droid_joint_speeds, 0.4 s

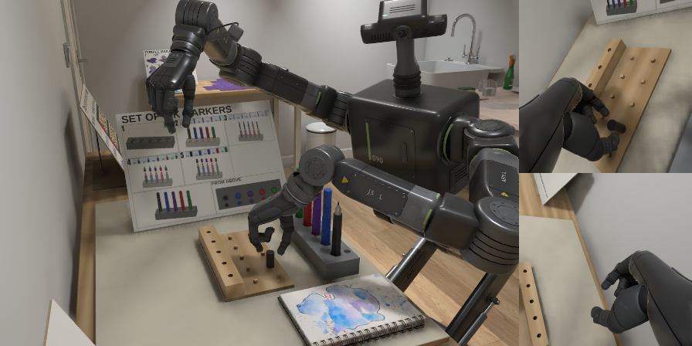R joints 130 23 -85 61 -84 79 -165, 649 -100 314, 0 0 -100, 89 45 0, 17, tips 15 25 124, 15 69 126, 6 44 74, -10 40 66, -21 39 60. L joints 90 35 -69 104 75 -69 14, 536 46 65, 0 0 -100, -61 79 0, 17, tips 15 -25 124, 15 -69 125, 6 -43 74, -10 -40 66, -22 -39 60. Torso joints 150. Base. Camera 1026 709 536, -54 -77 -35, -81 58 -2

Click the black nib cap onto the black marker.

[0.00, 0.00, 0.00, 0.00, 0.00, 0.00, 0.00, 0.82, 0.000, 0.000, 0.000, 0.000, 0.000, 0.000, 0.000, 0.000, 0.000, 0.000, 0.000, 0.000, 0.000, 0.000, 0.000, -0.06, 0.01, -0.02, 0.01, -0.05, 0.05, -0.02, 1.00, 0.000, -0.024, 0.000, 0.003, 0.029, 0.000, 0.000, 0.000, 0.000, 0.000, 0.000, 0.000, 0.000, 0.000, 0.000, 0.000, 0.000, 0.000, 0.000]
